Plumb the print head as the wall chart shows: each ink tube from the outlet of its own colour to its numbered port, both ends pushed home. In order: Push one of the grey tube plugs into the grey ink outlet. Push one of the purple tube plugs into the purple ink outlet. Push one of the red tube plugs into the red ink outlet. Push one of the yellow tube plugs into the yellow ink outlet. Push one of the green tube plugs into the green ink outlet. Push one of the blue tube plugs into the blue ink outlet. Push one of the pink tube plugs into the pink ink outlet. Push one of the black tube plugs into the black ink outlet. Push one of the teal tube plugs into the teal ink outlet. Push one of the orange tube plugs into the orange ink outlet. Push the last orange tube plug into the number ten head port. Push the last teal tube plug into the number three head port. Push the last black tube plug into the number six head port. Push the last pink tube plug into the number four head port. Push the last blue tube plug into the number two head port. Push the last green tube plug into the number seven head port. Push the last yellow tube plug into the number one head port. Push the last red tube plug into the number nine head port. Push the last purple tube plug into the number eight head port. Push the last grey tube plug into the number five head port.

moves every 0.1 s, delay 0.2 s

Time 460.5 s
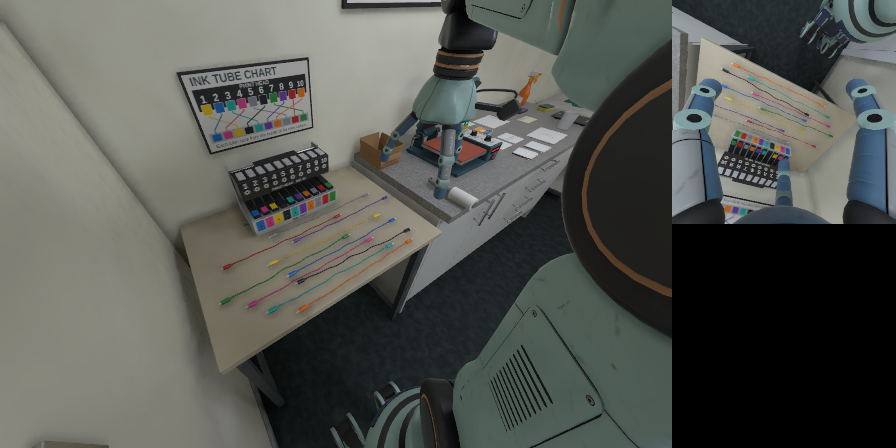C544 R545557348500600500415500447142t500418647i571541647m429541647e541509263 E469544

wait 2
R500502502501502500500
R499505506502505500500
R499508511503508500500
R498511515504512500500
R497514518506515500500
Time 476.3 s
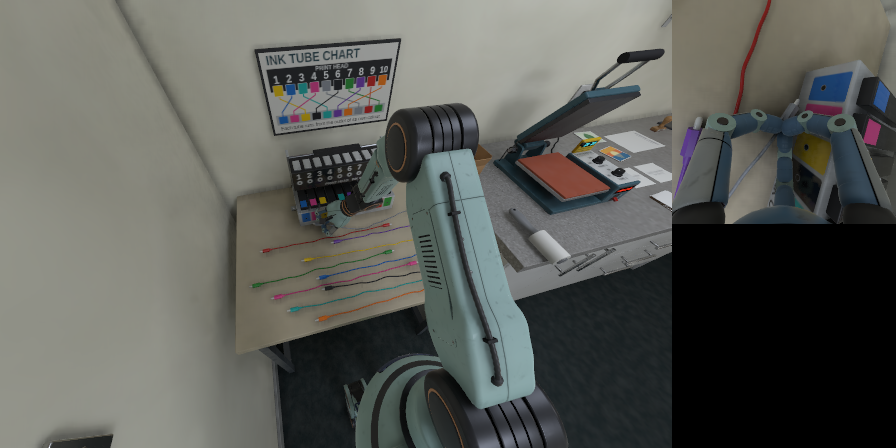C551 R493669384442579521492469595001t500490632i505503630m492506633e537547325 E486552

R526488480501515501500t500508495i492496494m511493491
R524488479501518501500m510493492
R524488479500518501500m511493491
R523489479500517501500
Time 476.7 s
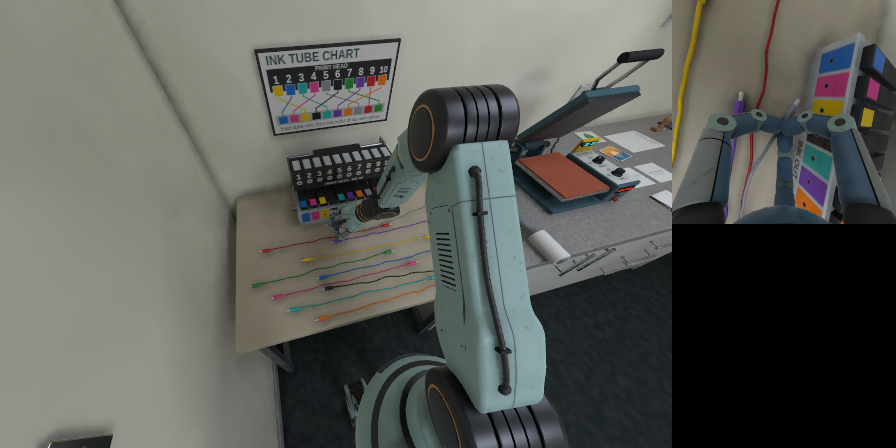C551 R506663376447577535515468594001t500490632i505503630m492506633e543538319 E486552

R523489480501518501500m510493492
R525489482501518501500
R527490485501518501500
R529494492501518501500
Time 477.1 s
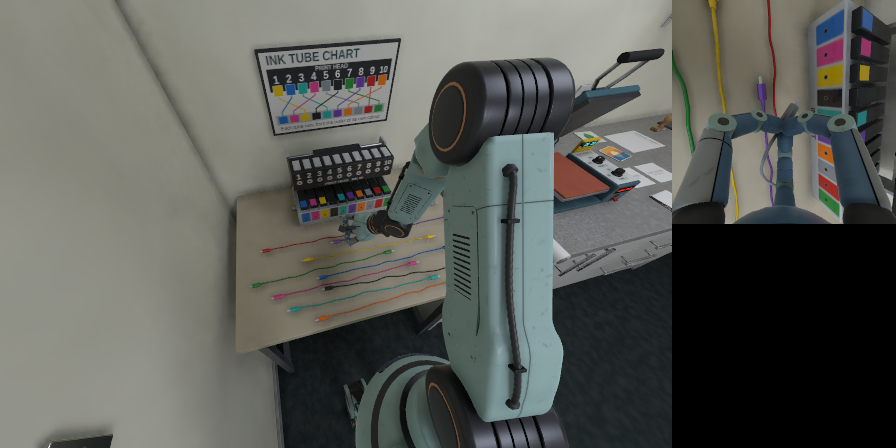C551 R516659368455576547537468587001t500490632i505503630m492506633e546530311 E486552

R530497500501518500500t500509494i491495493m512492490
R529501510501518500500t500507495i492496495m510493492
R525506518502517501500t500509494i491495493m512492490
R520509524502517500500t500510493i490494492m513491489
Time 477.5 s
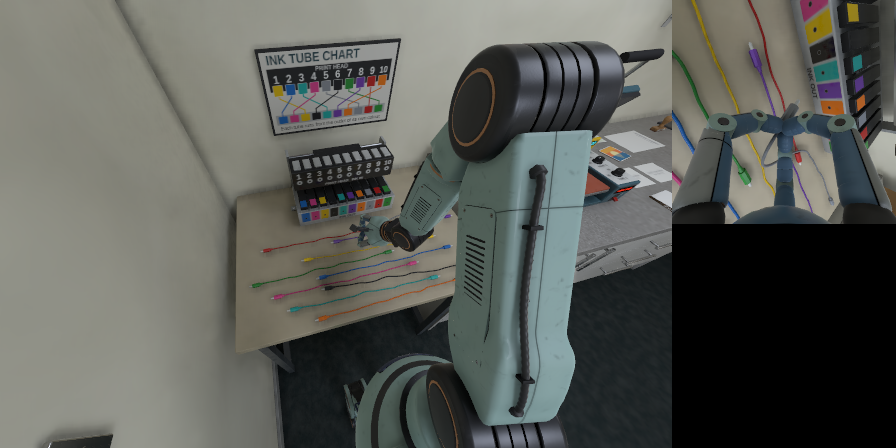C551 R529657369469575559559467573001t500490632i505503631m492506633e548527309 E486552

R517510526501518500500t500511492i488493490m515490487
R513510526501517500500
R510510525502515500500
R507509525502512500500
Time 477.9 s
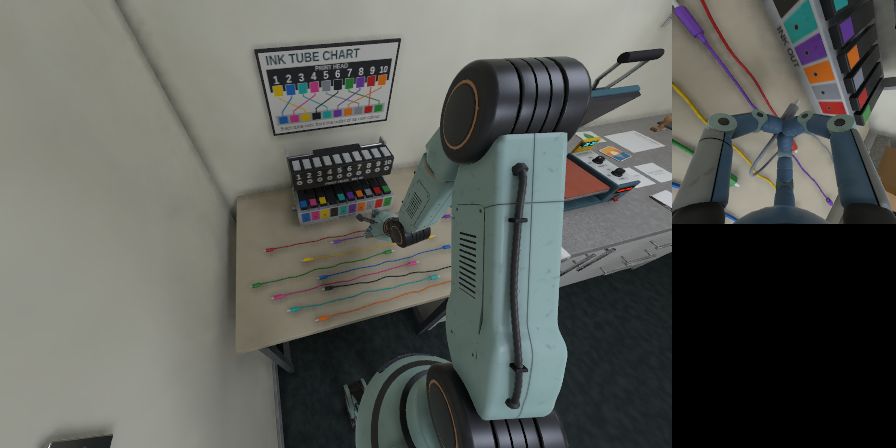C551 R538661379484573566576466555000t500491633i505503631m492506633e547532314 E486552

R504508524501508499500
R501507519501505499500t500509493i490494492m513491489
R498505513t500508494i491495493m511492490
R498502508i492496494m511492491
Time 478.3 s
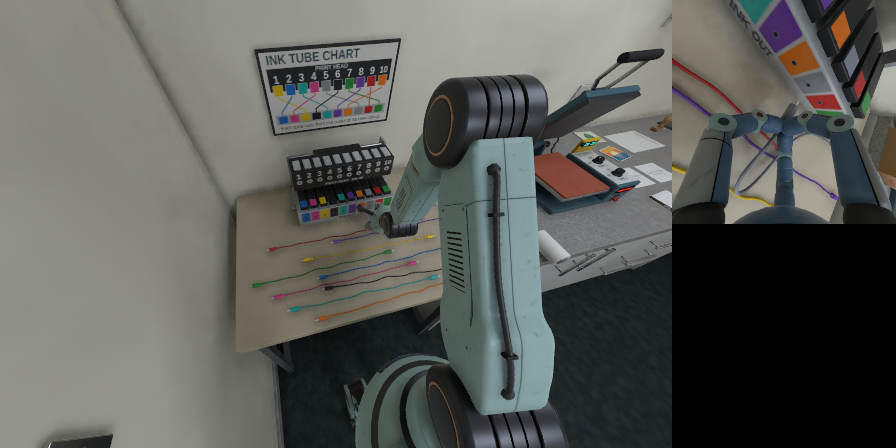C551 R540665390494572569583465544000t500490633i505503631m492506633e545538319 E486552

R499501503500500500500
hold
hold
R500500500
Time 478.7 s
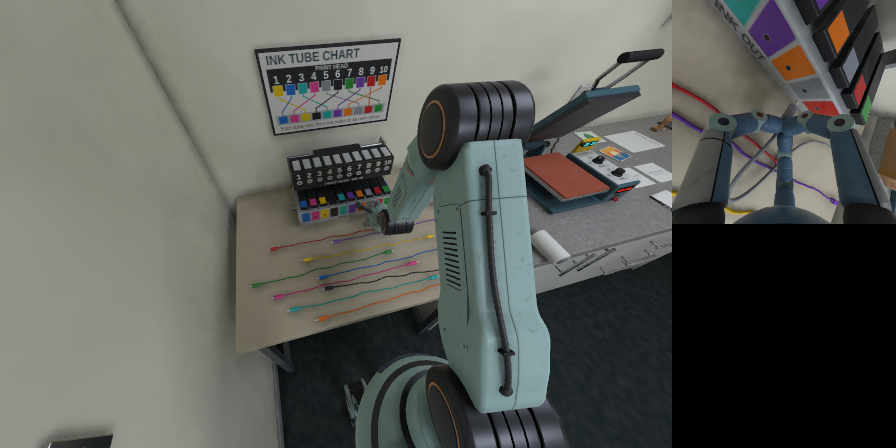C551 R540665392494572569583465543000t500490633i505503631m492506633e545539320 E486552

hold
hold
hold
hold
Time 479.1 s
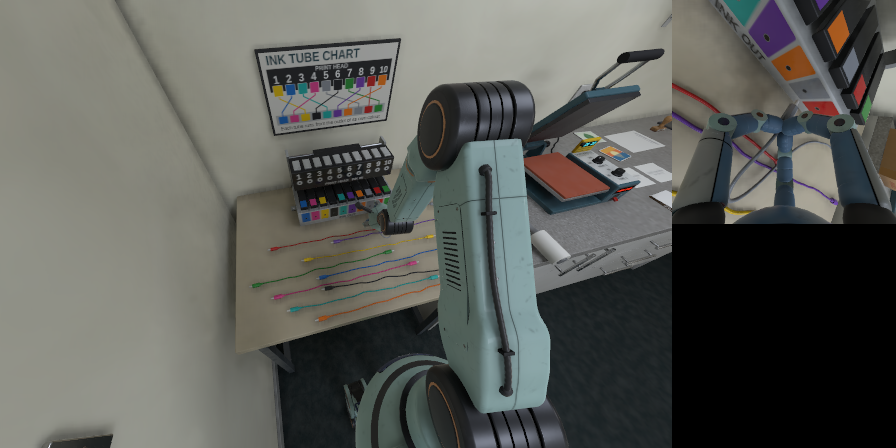C551 R540665392494572569583465543000t500490633i505503631m492506633e545539320 E486552

R499500501503498501500
R498499502506496502500
R498499505505498502500
R499500507
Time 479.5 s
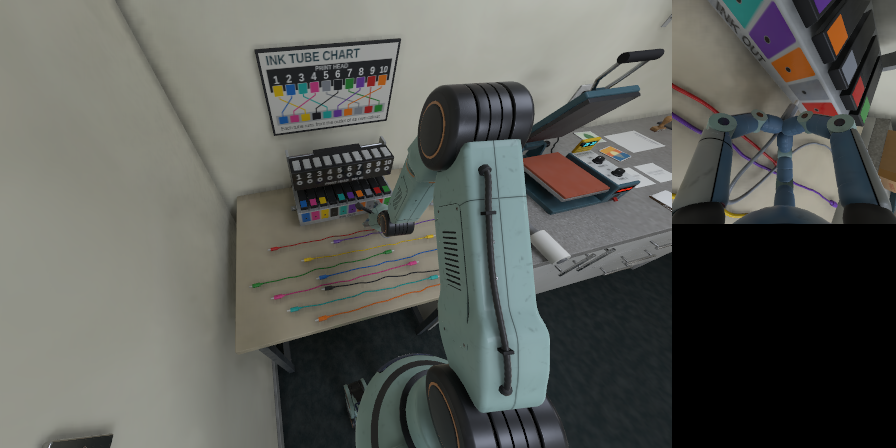C551 R539665392491569572582464544000t500490633i505503631m492506633e545540321 E486552

R498500507
R498500507
R498500507
R498500508
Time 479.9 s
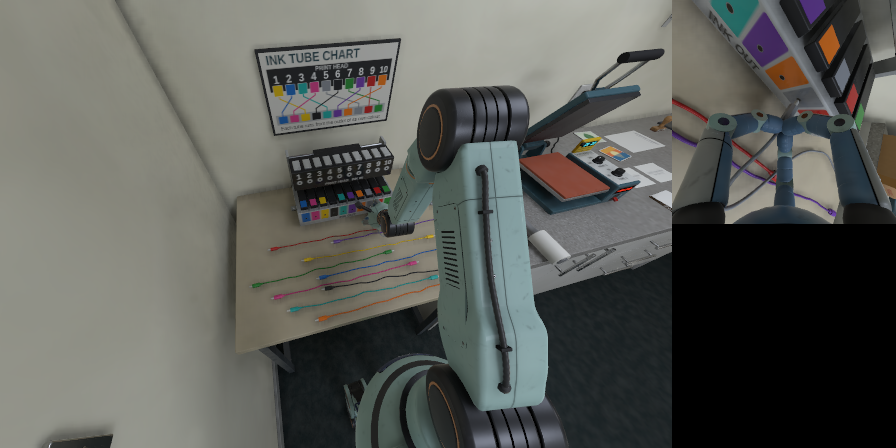C551 R538665396490567573582464544000t500490633i505503631m492506633e545541322 E486552

R498500509t500509494i491495493m512492490
R498500510t500510493i489494492m514491489
R497499511t500511492i488493490m515490487
R497499512
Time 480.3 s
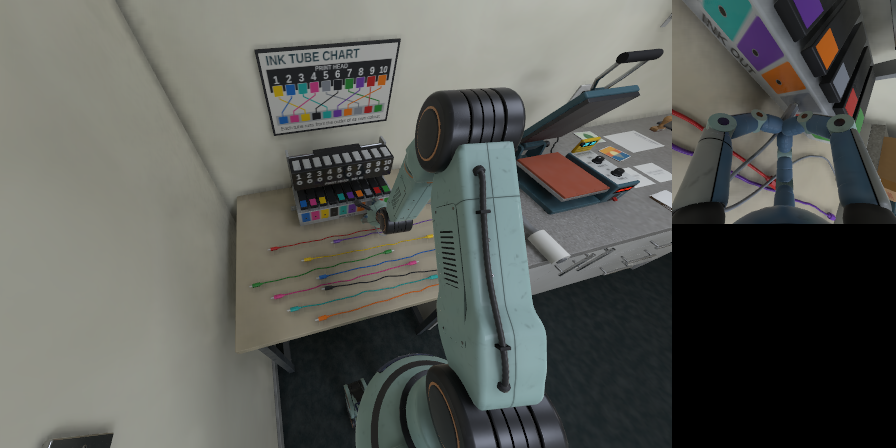C551 R538665398491568573582464544001t500490633i505502630m492505633e545542323 E486552

R497500510
R498500508i489494491
R499500505
R500500501
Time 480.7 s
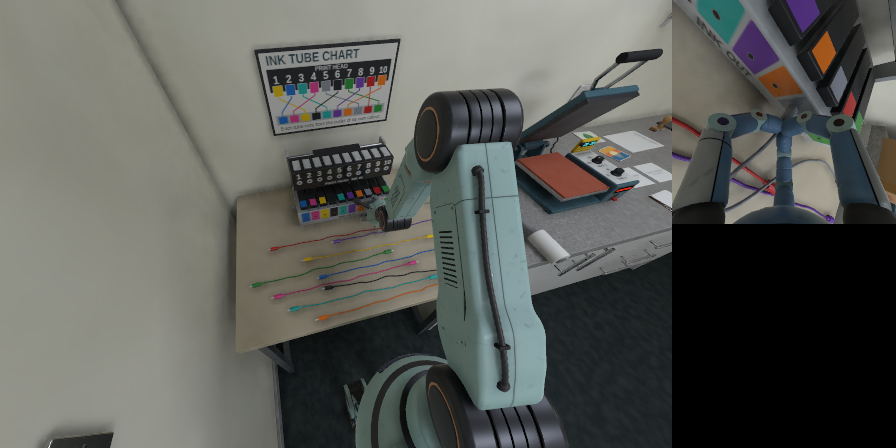C551 R537665399490568573582464544001t500490632i504502630m492505633e545542324 E486552

R500500498
R500500497
R500500497t500510493i490495492m513492489
Rt500511493i489494491m515491488
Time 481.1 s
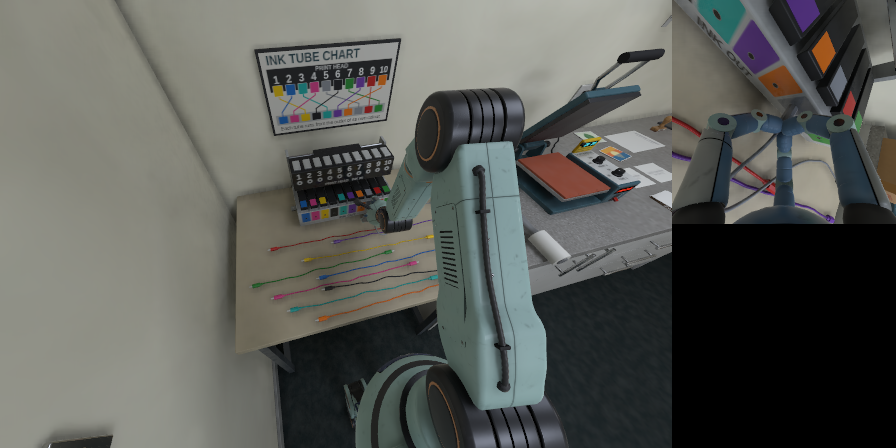C551 R538665398490567573582464544000t500490633i505502631m492505633e545542322 E486552

R501500498t500511492i488493490m515490487
hold
Rt500512491i487493489m515490486
hold
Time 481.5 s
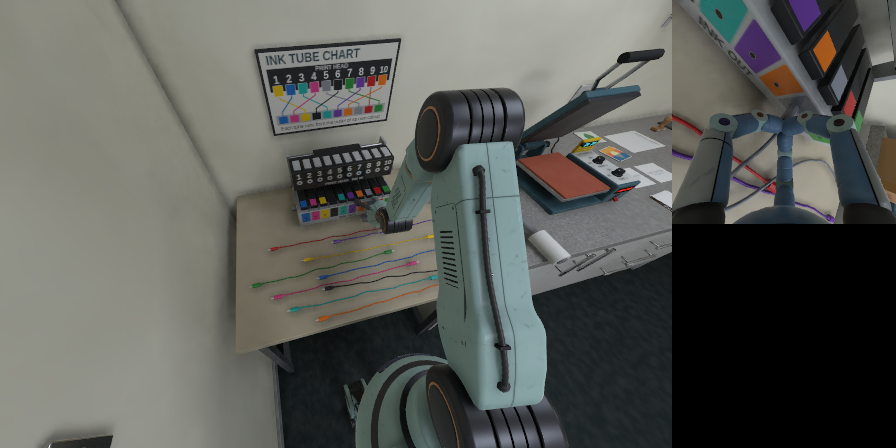C551 R538665397490567573582464544000t500491633i505503631m492506634e545542323 E486552

hold
Rt500510493i489494491m514491488
Rt500504496i496498496m507495493
Rt500497499i505503500m498500498
Rt500495499i508505501m495502499
Rt500494500m494502500
hold
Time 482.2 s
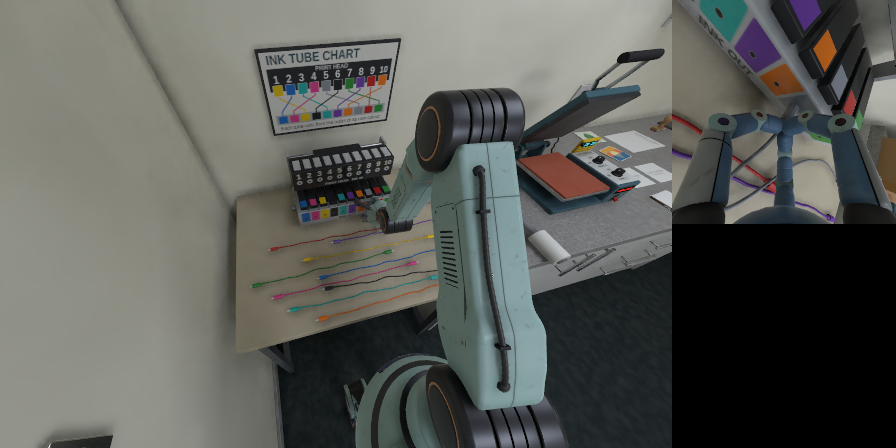C551 R538665397490567573582464544007t500487632i510505631m490506632e545542323 E486552

Rt500499500
hold
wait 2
R500492496t500499500i501501500
R500485492t500497500i502501500m498501499
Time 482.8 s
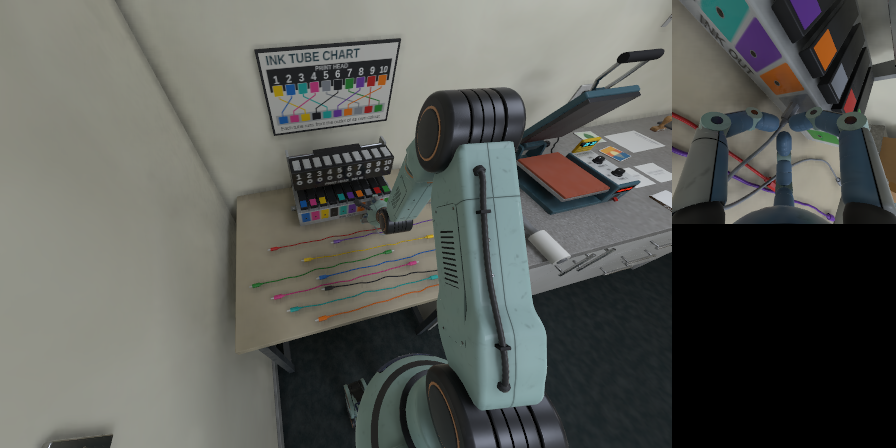C551 R538665397490567573582464544014t500485632i513507632m487508633e545542322 E486552

R499483490499504500500
R497485491499509499500t500497500i502501500m498501500
R493487492499514499500
R490490492498517500500i502501500m498501500
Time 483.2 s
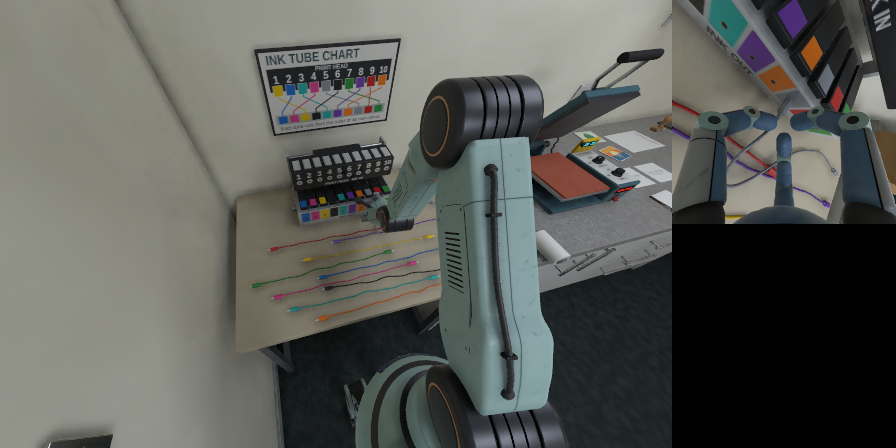C551 R538658393495568573585464539018t500482632i515508632m485509632e543535317 E486552

R488493492498519500500
R487495492498519500500
R485497492497519500500
R483499493497519500500
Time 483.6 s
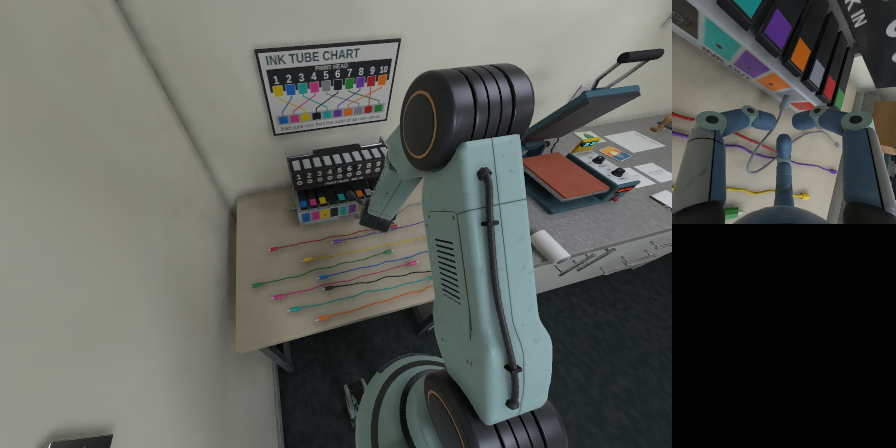C551 R533655389517570569593465512022t500481632i516509633m484509632e534533312 E486552

R481500493498519500500
R479500492498520501500
R477501491498519501500
R476502491498519501500
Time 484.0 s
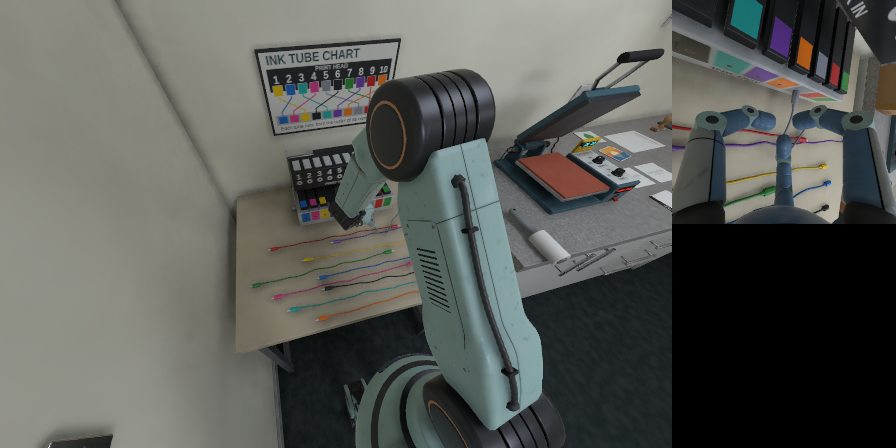C551 R524654386535573559593467487022t500481632i517509633m483510632e524534310 E486552

R474502491498519501500
R472503490498519501500
R471503489498519502500
R470503489498519502500
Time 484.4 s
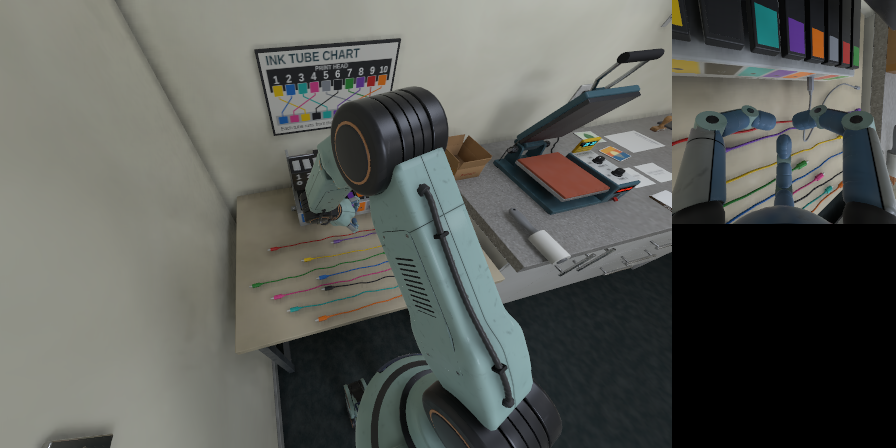C551 R513656381548575545586467462022t500481632i517509633m483510632e514540310 E486552

R468503488499519501500
R467504488499518502500
R468506488499517502500
R469508489499516502500
